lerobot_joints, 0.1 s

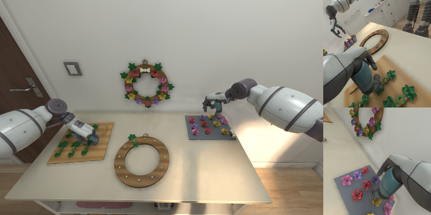R joints 82 53 -64 89 72 -54 2, 821 -296 140, 1 1 -100, 87 50 1, 34, tips 21 20 153, 22 95 154, 8 54 93. L joints 68 59 -54 81 107 -80 -88, 662 400 45, 2 -1 -100, 15 99 0, 7, tips 24 -39 133, 26 -78 135, 8 -55 93. Torso joints 492. Base. Head 0 38. Camera 195 0 670, 79 0 -62, 0 -100 0
{"right_j1.pos": 82.5, "right_j2.pos": 53.4, "right_j3.pos": -64.5, "right_j4.pos": 89.1, "right_j5.pos": 72.0, "right_j6.pos": -53.6, "right_j7.pos": 2.0, "right_grip.pos": 29, "right_thumb_x.pos": 21.5, "right_thumb_y.pos": 20.3, "right_thumb_z.pos": 153.5, "right_index_x.pos": 21.8, "right_index_y.pos": 95.3, "right_index_z.pos": 154.4, "right_middle_x.pos": 8.3, "right_middle_y.pos": 54.4, "right_middle_z.pos": 92.7, "left_j1.pos": 68.2, "left_j2.pos": 58.7, "left_j3.pos": -54.4, "left_j4.pos": 81.1, "left_j5.pos": 107.2, "left_j6.pos": -79.7, "left_j7.pos": -88.1, "left_grip.pos": 6, "left_thumb_x.pos": 24.0, "left_thumb_y.pos": -39.0, "left_thumb_z.pos": 133.5, "left_index_x.pos": 26.2, "left_index_y.pos": -77.5, "left_index_z.pos": 135.4, "left_middle_x.pos": 8.3, "left_middle_y.pos": -54.5, "left_middle_z.pos": 92.8, "t1.pos": 491.5, "forward.pos": 0.0, "left.pos": 0.0, "turn_left.pos": 0.0, "pan.pos": 0.0, "tilt.pos": 38.1}

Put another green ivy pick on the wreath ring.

{"right_j1.pos": 82.6, "right_j2.pos": 53.4, "right_j3.pos": -64.5, "right_j4.pos": 89.0, "right_j5.pos": 72.1, "right_j6.pos": -53.7, "right_j7.pos": 2.0, "right_grip.pos": 28, "right_thumb_x.pos": 21.2, "right_thumb_y.pos": 20.4, "right_thumb_z.pos": 153.5, "right_index_x.pos": 21.7, "right_index_y.pos": 95.3, "right_index_z.pos": 154.4, "right_middle_x.pos": 8.3, "right_middle_y.pos": 55.1, "right_middle_z.pos": 93.0, "left_j1.pos": 68.6, "left_j2.pos": 58.9, "left_j3.pos": -54.7, "left_j4.pos": 78.5, "left_j5.pos": 107.4, "left_j6.pos": -82.4, "left_j7.pos": -92.2, "left_grip.pos": 6, "left_thumb_x.pos": 24.1, "left_thumb_y.pos": -39.0, "left_thumb_z.pos": 133.5, "left_index_x.pos": 26.0, "left_index_y.pos": -77.4, "left_index_z.pos": 135.3, "left_middle_x.pos": 8.2, "left_middle_y.pos": -54.6, "left_middle_z.pos": 93.0, "t1.pos": 490.7, "forward.pos": 0.0, "left.pos": 0.0, "turn_left.pos": 0.0, "pan.pos": 0.0, "tilt.pos": 38.1}
